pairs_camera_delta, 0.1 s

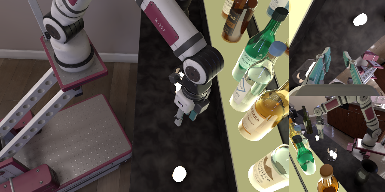R 125 65 717, -2 55 84, -79 50 -35, 38. Camera 777, 1 -55 -83

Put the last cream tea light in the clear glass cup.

position x=-5 y=+43 z=-26 rotation rx=+0.2 ry=-4.2 rz=-6.7
